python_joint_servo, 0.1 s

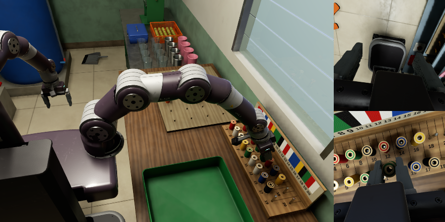R joints 97 43 28 60 2 20 -6, -15 -791 137, -5 -49 -87, -100 6 2, 24. L joints -17 55 10 80 0 36 17, 514 51 55, 0 0 -100, 0 -100 0, 94. Torso joints 774. Base. Camera -461 -263 862, 71 -18 -68, -21 -98 5
right.servo_j([1.700, 0.753, 0.485, 1.047, 0.040, 0.348, -0.109])
right.gripper.move(0.024)
left.servo_j([-0.293, 0.953, 0.169, 1.394, 0.002, 0.625, 0.291])
left.gripper.move(0.094)
torso.move(0.774)
base.move(0.000, 0.000, 0.000)

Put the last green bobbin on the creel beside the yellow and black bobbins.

right.servo_j([1.780, 0.878, 0.402, 0.915, 0.074, 0.432, -0.150])
right.gripper.move(0.021)
left.servo_j([-0.293, 0.953, 0.169, 1.394, 0.001, 0.625, 0.292])
